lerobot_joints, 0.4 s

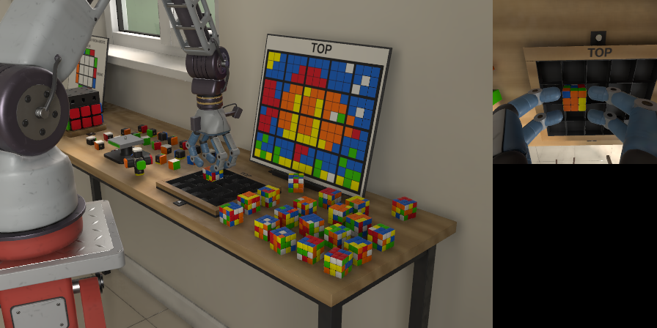R joints 48 43 108 -1 30 111, 640 -398 822, 0 0 -100, -93 -37 0, 35, tips 18 -26 130, 18 25 131, -18 25 131, -18 -26 131. Torso joints 415. Base. Camera -568 -62 1286, 89 -31 -34, -34 -94 -2
{"j1.pos": 47.7, "j2.pos": 42.6, "j3.pos": 107.8, "j4.pos": -0.6, "j5.pos": 29.5, "j6.pos": 110.9, "grip.pos": 28, "thumb_x.pos": 18.4, "thumb_y.pos": -25.7, "thumb_z.pos": 130.5, "index_x.pos": 18.4, "index_y.pos": 25.4, "index_z.pos": 130.9, "middle_x.pos": -18.4, "middle_y.pos": 25.3, "middle_z.pos": 130.7, "ring_x.pos": -18.4, "ring_y.pos": -25.8, "ring_z.pos": 131.0, "t1.pos": 415.3, "forward.pos": 0.0, "left.pos": 0.0, "turn_left.pos": 0.0}

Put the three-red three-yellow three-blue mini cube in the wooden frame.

{"j1.pos": 53.6, "j2.pos": 39.4, "j3.pos": 110.2, "j4.pos": -0.5, "j5.pos": 30.2, "j6.pos": 104.7, "grip.pos": 28, "thumb_x.pos": 18.4, "thumb_y.pos": -25.9, "thumb_z.pos": 130.5, "index_x.pos": 18.4, "index_y.pos": 25.0, "index_z.pos": 130.8, "middle_x.pos": -18.4, "middle_y.pos": 24.9, "middle_z.pos": 130.6, "ring_x.pos": -18.4, "ring_y.pos": -25.7, "ring_z.pos": 130.9, "t1.pos": 415.3, "forward.pos": 0.0, "left.pos": 0.0, "turn_left.pos": 0.0}
